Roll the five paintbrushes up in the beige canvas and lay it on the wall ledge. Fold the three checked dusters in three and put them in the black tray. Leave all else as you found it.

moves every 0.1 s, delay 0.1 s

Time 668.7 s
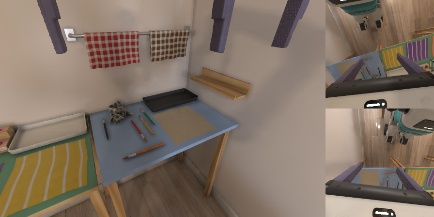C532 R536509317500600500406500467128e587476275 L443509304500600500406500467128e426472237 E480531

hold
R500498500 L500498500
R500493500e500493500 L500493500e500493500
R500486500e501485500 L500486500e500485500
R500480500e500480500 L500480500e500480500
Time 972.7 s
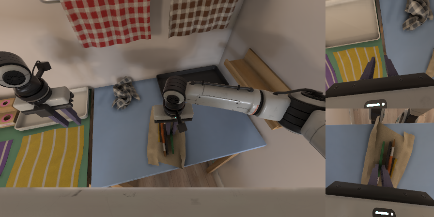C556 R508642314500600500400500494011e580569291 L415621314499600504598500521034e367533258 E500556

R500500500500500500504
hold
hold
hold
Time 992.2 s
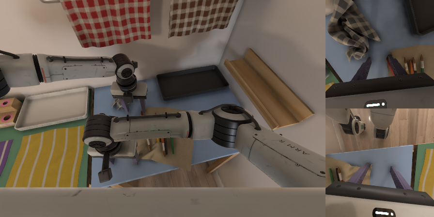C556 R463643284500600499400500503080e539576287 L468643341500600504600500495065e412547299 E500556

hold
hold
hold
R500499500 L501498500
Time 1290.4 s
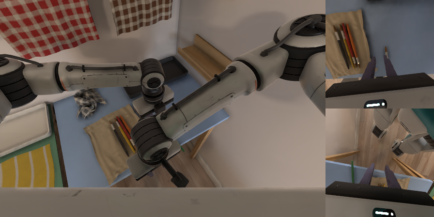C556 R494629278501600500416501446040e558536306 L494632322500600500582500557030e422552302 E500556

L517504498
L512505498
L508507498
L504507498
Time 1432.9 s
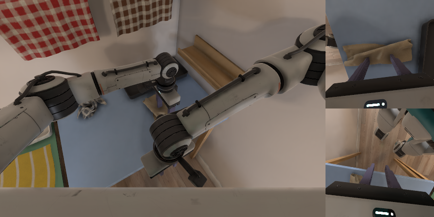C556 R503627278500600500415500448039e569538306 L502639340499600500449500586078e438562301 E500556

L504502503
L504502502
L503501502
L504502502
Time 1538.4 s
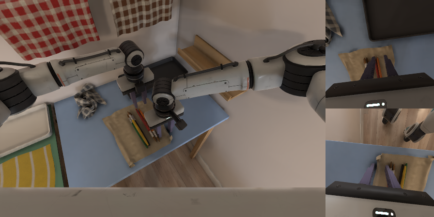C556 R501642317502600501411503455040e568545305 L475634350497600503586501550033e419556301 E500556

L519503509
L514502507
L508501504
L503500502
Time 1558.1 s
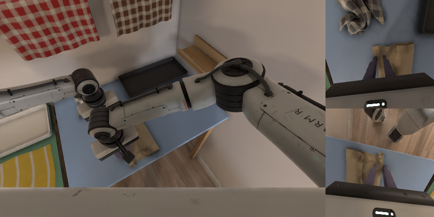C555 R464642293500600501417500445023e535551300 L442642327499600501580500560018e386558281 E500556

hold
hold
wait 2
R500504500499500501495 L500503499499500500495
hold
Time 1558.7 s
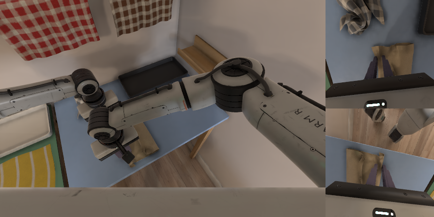C555 R464642293500600501417501445018e534551300 L442642327499600502580500560018e386558281 E500556

R500503499 L500504500
R500503499500500500500
hold
L499503499
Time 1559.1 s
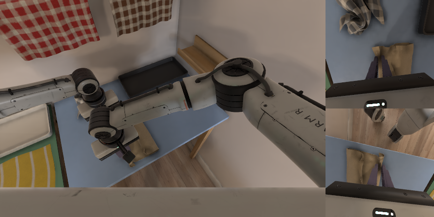C555 R464642293499600501417500445014e535551300 L443642327499600501580500560013e386558281 E500556

R500503500499500500493 L499503499500500500493
R500503500499500500493 L499503499500500500493
R500503499500500500493
hold
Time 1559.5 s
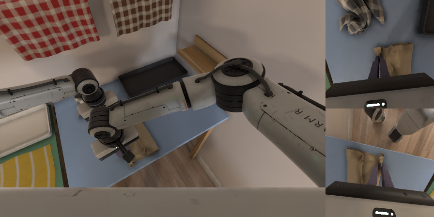C555 R464642293500600500417500445014e535551300 L442642327499600501580500560004e386558281 E500556

L499504500
R501504500
L499503500
hold
R500503500
hold
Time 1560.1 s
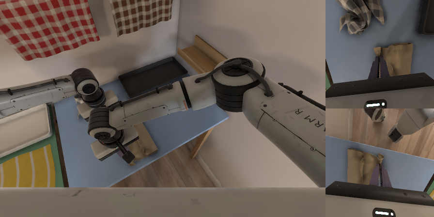C555 R464642293500600501417500445006e535551300 L443642327499600501580500560004e386558281 E500556

hold
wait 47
L499503500500500500509
hold
hold
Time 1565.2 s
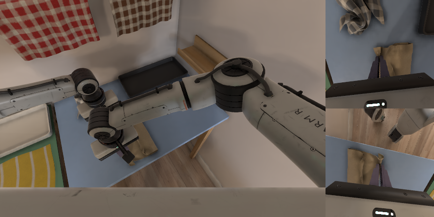C555 R463642293500600501417500445006e534551300 L443642327499600501580500560004e386558281 E500556

L499502500
hold
hold
hold
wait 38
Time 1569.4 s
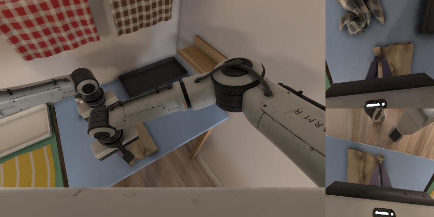C555 R463642293500600501417500445006e534551300 L443642327499600501580500560013e386558281 E500556

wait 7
L499502499500500500493
L499503499500500500493
L499502500500500500493
hold
hold
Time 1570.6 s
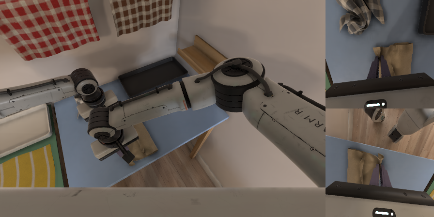C555 R463642293500600501417500445006e534551300 L442642327500600501580500560007e386558280 E500556

L500503500
hold
L500502500
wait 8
L500503500
hold
L500502500
hold
hold
hold
hold
hold
hold
hold
L500503500
hold
L500502500
hold
hold
hold
hold
hold
hold
hold
L500503500
hold
L500502500
hold
hold
hold
hold
hold
hold
hold
L500503500
hold
L500502500
hold
hold
hold
hold
hold
hold
hold
R501503500500500500507
hold
hold
R501502500499500500500
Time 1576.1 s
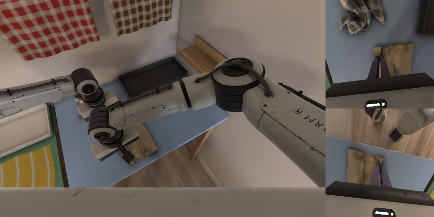C555 R464642293500600501417500445006e535551300 L442642327499600501580500560007e386558280 E500556

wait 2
R500502500
R500503500
hold
R501502500
R501502500500500500493
R501502500500500500493
R501503500500500500493
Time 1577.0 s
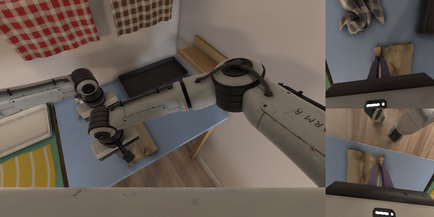C555 R464642293499600501417500445013e535551300 L443642327499600501580500560007e386558280 E500556

hold
R501502500
hold
hold
hold
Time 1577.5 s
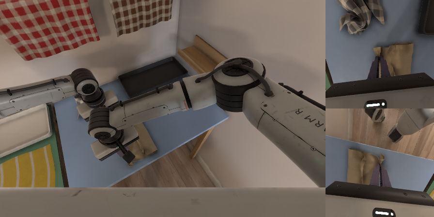C555 R464642293499600501417500444005e535551300 L442642327499600501580500560007e386558280 E500556

hold
hold
R500502500
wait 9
R500501500
hold
R500502500
hold
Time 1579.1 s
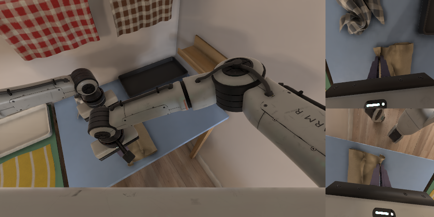C555 R464642293500600501417500444004e535551300 L442642327499600501580500560007e386558280 E500556

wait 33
R501501500 L500501500500501501500
R501499500 L500499500501501501500
R501498500 L501497501501502501500
R501496500499499500500 L501495501501502501500
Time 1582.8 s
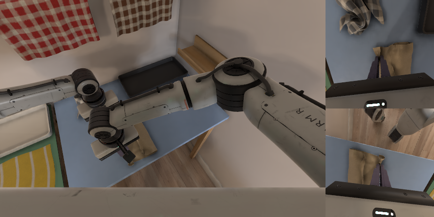C556 R464642293500600501417500444003e535550300 L443642327499600501581500559007e386558280 E500556

R501494501499499500495 L501494501501502501500
R502493501 L501494502
R502493501 L502493502501501500500
R502494502500501500500 L503493502
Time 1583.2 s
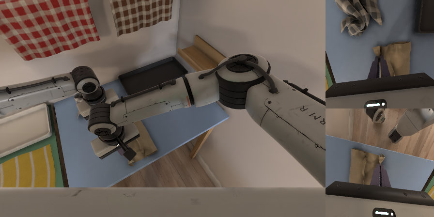C556 R465639293499600500417499444003e536549301 L443639327497600503582501557007e386557281 E500556

R502495502 L502495502500501500500
R502497501 L502497501
R501498500 L501498500
R501499500
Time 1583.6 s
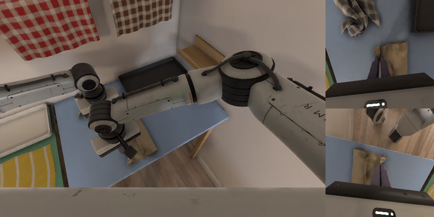C556 R465637294499600500417499444002e537548301 L444637328498600503583500556007e386556282 E500556

hold
R500500500
hold
L500500500
R501499500500501499500 L501499501500501500500
R502498501 L502497502
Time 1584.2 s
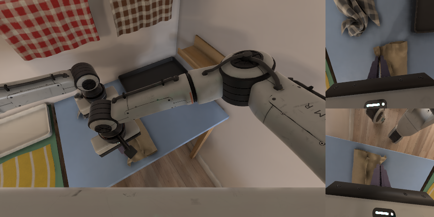C556 R466637294500600500417500445002e538548302 L444637328498600503583500556007e386556282 E500556

R503496502 L504495503
R505493503500501500500 L506493503500501500500
R507491504 L507492504500502500500
R508491505500501500500 L508491505500502500500
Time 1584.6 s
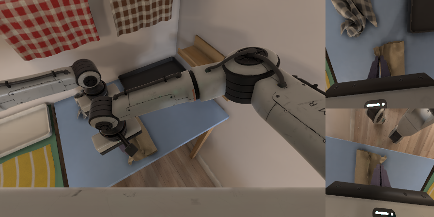C556 R467634295500600500416500446002e539547302 L446634329498600503584500554007e388555283 E500556

R508491506500502499500 L509491506
R508492505 L510492506500501500500
R509494506500501499500 L510493506500502499500
R510495506500501500500 L511495507
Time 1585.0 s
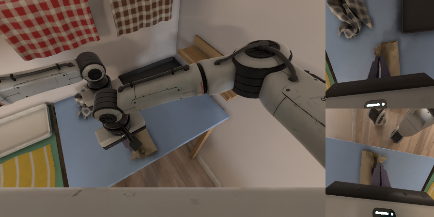C556 R471631297501600500415501448002e542544303 L450631331498600503585500552007e391555286 E500556

R511496506500501500500 L512496507
R512497507500501499500 L512497507501501499500
R511499507 L511499507
R510500506501501499500 L510500506
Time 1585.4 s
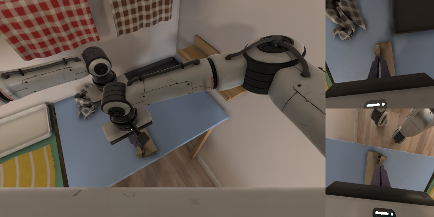C556 R476629300501600500414501449002e547543305 L455629335499600503586499551007e394555289 E500556

R509501505 L510501506501500499500
R509502505501500498500e504496501 L509502506
R508504505e503495501 L508504505501500499500
R507505505501500499500e501500500 L508505505501500498500
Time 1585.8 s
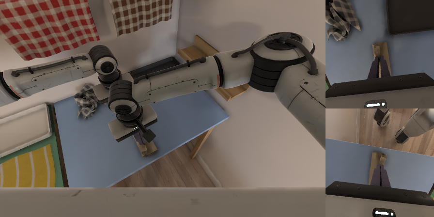C556 R480630303503600502414504449002e550542305 L460630337501600504586497551007e398555291 E500556

R507505504501500499500 L508505505
R507505504501500499500 L508505505501500499500
R507506505 L508506504
R507505504500500499500 L507506505501500499500
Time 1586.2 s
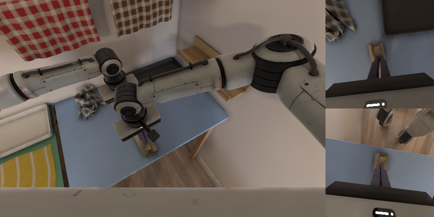C555 R481636304505600503415505448002e550546305 L461636338502600506585495552007e399560290 E500556

R507505504500500498500 L507505505501500499500
R506505503 L506504503501500499500
R504503502 L504503502
R503502501501500500500 L502502502
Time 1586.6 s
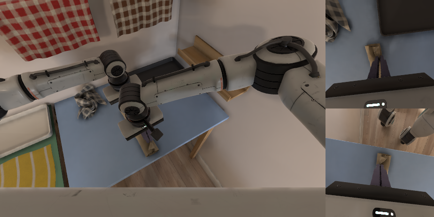C555 R484638305506600503415507448002e551547305 L464638340504600507585493552007e401561291 E500556

R501501501
hold
hold
hold
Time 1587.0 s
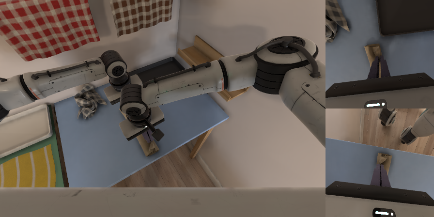C555 R484638306506600504415507448002e552547305 L464638340504600507585493552007e402562291 E500556

hold
R501500500 L501500500
R502500501 L502500501
R503500502 L503500502500500499500
R504500502500500499500 L504500502
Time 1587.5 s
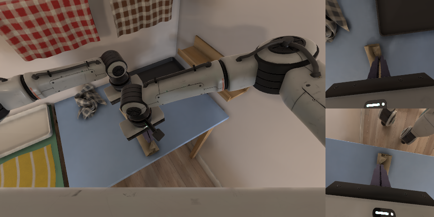C555 R485638306506600504415507448002e552547305 L465638340504600507585493552007e402562291 E500556

R505500503 L505500502
R506500504 L506500503501500499500
R506500504 L505500504
R506500503501500499500 L505500504
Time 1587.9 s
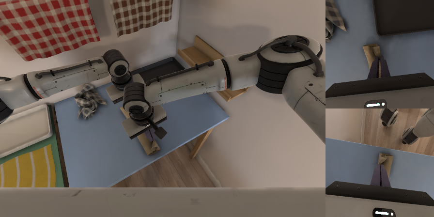C555 R487638307507600504415508448002e553546305 L467638341505600507585492552007e403562292 E500556

R506501503 L506500504
R506501504 L507500504501500499500
R506500504 L506500504
R505500503500500499500 L505500503
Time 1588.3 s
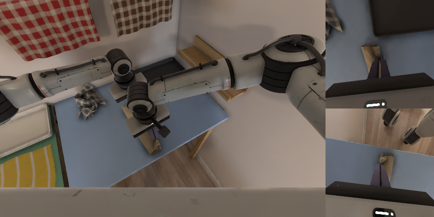C555 R490638309508600505415509448002e555546306 L469638343506600508585491552007e406562293 E500556

R505500503501500499500 L505500503501500499500
R505500503 L505500503
R503500502
R502500501 L502500501
